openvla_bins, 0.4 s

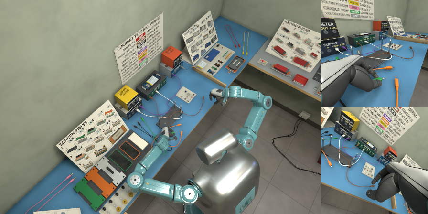R 362 -42 1500, -2 55 83, -60 -67 43, 11, tips 15 29 124, 16 65 126, 7 44 75. L 90 186 1586, 59 18 79, 41 77 -49, 0, tips 16 -37 124, 16 -58 125, 7 -45 62. Base. Camera 1474, -1 -53 -85

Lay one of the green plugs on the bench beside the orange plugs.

128 128 128 128 128 128 29 128 128 128 128 128 128 128 128 128 128 134 138 128 128 128 0 128 128 128 128 128 128 128 128 128 128 128 128
